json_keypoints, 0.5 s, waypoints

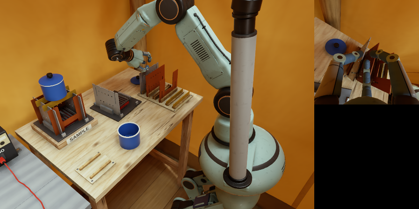R 436 -239 165, -18 -79 -58, -98 19 4, 20, tips 0 -18 146, 15 9 146, -15 9 147. Base. Camera -66 743 730, 33 -73 -60, -91 -41 0
{"arm": {"points": [458.1, -143.9, 235.1, 455.6, -242.9, 164.5, 416.7, -235.2, 166.2], "thumb": [0.0, -18.0, 146.4], "index": [15.3, 8.8, 146.1], "middle": [-15.4, 9.0, 146.7]}, "base": [0.0, 0.0, 0.000]}

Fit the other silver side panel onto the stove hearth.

{"arm": {"points": [454.7, -159.9, 233.9, 449.3, -259.5, 164.3, 410.9, -250.6, 165.7], "index": [14.6, 9.3, 146.2], "middle": [-15.7, 9.1, 146.8]}, "base": [-0.1, 0.1, 0.000]}
